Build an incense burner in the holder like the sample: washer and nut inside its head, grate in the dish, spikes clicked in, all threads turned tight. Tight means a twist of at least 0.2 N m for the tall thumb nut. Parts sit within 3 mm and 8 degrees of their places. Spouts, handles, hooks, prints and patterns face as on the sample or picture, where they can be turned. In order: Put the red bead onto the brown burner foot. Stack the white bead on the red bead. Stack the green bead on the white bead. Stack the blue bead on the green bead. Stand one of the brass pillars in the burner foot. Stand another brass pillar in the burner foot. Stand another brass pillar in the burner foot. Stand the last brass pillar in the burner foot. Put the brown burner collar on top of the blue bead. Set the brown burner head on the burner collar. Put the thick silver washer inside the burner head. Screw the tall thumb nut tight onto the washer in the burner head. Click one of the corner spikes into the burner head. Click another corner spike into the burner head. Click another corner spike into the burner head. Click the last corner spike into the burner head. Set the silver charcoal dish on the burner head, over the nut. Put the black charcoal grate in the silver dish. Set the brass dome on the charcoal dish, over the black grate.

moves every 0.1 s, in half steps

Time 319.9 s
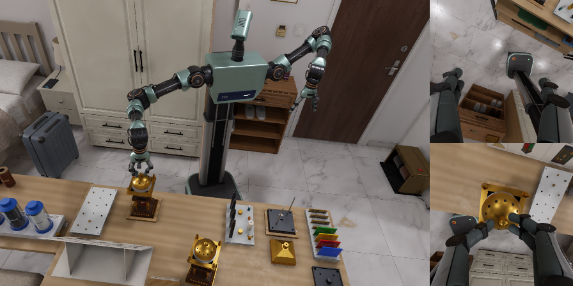C542 R434768488497600496402496482024t500479646i512520647m488520647e420717568 L643723582500600501404500471126t500575645i512426647m488426647e666649657

R536460514503500494500
R563466523503500492500
R586470528503500490500
R597478535504500485500
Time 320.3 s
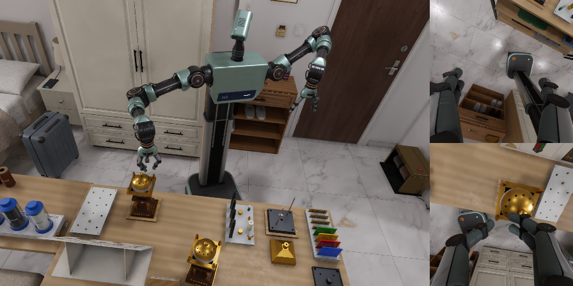C542 R447761492502600498402502482024t500479646i512520647m488520647e420715567 L643723582500600501404500471126t500575645i512426647m488426647e666649657

R601484537506500481500
R597488537506500481500
R589488536504500483500
R566490529505500487500
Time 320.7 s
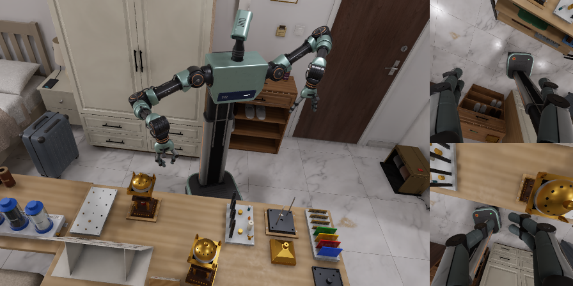C542 R468758499515599502403515482024t500479646i512520647m488520647e423721566 L643723582500600501404500471126t500575645i512426647m488426647e666649657

R544490519503500490500
R521494510
hold
hold
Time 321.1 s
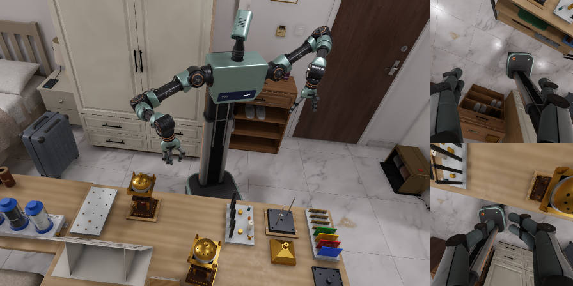C542 R474757502519598503403519483024t500479646i512520647m488520647e424724565 L643723582500600501404500471126t500575645i512426647m488426647e666649657

hold
hold
hold
R498498502
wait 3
R486498498500502502500
